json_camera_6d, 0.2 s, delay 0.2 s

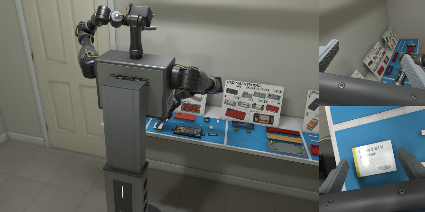R -3 117 1895, -50 70 51, 26 -44 86, 85. L -38 -489 1552, 97 -1 22, 14 80 -59, 110. Base. Camera 1033, 3 -88 -47
{"right": {"position": [-0.003, 0.117, 1.895], "rotation": [-0.829, -0.557, -0.041, 0.256, -0.444, 0.859], "gripper": 0.085}, "left": {"position": [-0.038, -0.489, 1.552], "rotation": [0.174, -0.603, -0.778, 0.142, 0.797, -0.587], "gripper": 0.110}, "base": [0.000, 0.000, 0.000]}

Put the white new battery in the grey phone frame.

{"right": {"position": [-0.002, 0.128, 1.901], "rotation": [-0.829, -0.557, -0.040, 0.257, -0.444, 0.858], "gripper": 0.085}, "left": {"position": [-0.038, -0.489, 1.552], "rotation": [0.174, -0.603, -0.778, 0.142, 0.797, -0.587], "gripper": 0.110}, "base": [0.000, 0.000, 0.000]}
